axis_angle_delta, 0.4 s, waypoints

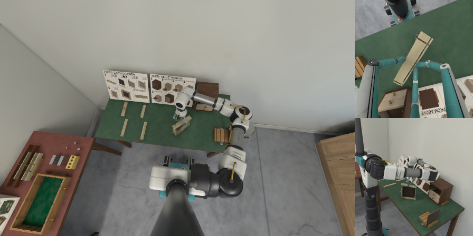R 440 20 189, -6 -2 -100, 75 66 -6, 25, tips 0 -33 199, 6 10 196, -6 10 196. Base. Camera 37 2 1180, 39 5 -92, 12 -99 0

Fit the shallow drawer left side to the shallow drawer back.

position: 0.0 0.1 -0.6; rotation: -0.54 -0.83 0.13 0.2; gripper: 1.0; thumb: 0.0 2.4 -0.6; index: 0.0 -1.8 -0.3; middle: 0.0 -1.6 -0.3
base: 0.0 0.0 0.0
